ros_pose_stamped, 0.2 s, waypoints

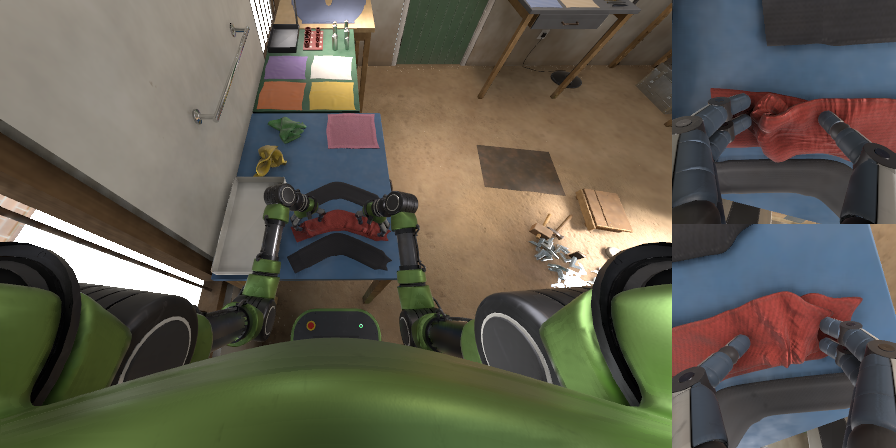R 486 -137 779, 0 -1 -100, -50 -86 1, 71, tips 0 -44 145, 12 43 147, -12 44 147. L 504 107 779, -1 1 -100, 38 -93 -1, 69, tips 0 45 145, 12 -41 147, -12 -41 147. Base. Head 0 63. Camera 95 0 1575, 45 0 -89, 0 -100 0
right_pose: {position: {x: 0.4862, y: -0.1366, z: 0.7791}, orientation: {x: 0.966, y: -0.260, z: 0.000, w: 0.006}}
right_gripper: {position: 0.0705}
right_thumb: {thumb_x: 0.0000, thumb_y: -0.0439, thumb_z: 0.1453}
right_index: {index_x: 0.0115, index_y: 0.0435, index_z: 0.1465}
right_middle: {middle_x: -0.0115, middle_y: 0.0439, middle_z: 0.1467}
left_pose: {position: {x: 0.5036, y: 0.1074, z: 0.7792}, orientation: {x: -0.982, y: -0.191, z: 0.002, w: 0.006}}
left_gripper: {position: 0.0686}
left_thumb: {thumb_x: 0.0000, thumb_y: 0.0445, thumb_z: 0.1452}
left_index: {index_x: 0.0115, index_y: -0.0413, index_z: 0.1466}
left_middle: {middle_x: -0.0115, middle_y: -0.0411, middle_z: 0.1465}
base: {forward: 0.0000, left: 0.0000, turn_left: 0.000}
head: {pan: 0.001, tilt: 1.101}

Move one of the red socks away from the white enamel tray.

right_pose: {position: {x: 0.4860, y: -0.1386, z: 0.7775}, orientation: {x: 0.966, y: -0.258, z: -0.001, w: 0.003}}
right_gripper: {position: 0.0763}
right_thumb: {thumb_x: 0.0000, thumb_y: -0.0491, thumb_z: 0.1453}
right_index: {index_x: 0.0115, index_y: 0.0456, index_z: 0.1465}
right_middle: {middle_x: -0.0115, middle_y: 0.0433, middle_z: 0.1467}
left_pose: {position: {x: 0.5026, y: 0.1097, z: 0.7777}, orientation: {x: -0.982, y: -0.191, z: 0.002, w: 0.003}}
left_gripper: {position: 0.0778}
left_thumb: {thumb_x: 0.0000, thumb_y: 0.0492, thumb_z: 0.1454}
left_index: {index_x: 0.0115, index_y: -0.0447, index_z: 0.1466}
left_middle: {middle_x: -0.0115, middle_y: -0.0461, middle_z: 0.1465}
base: {forward: -0.0002, left: -0.0006, turn_left: 0.000}
head: {pan: 0.003, tilt: 1.100}
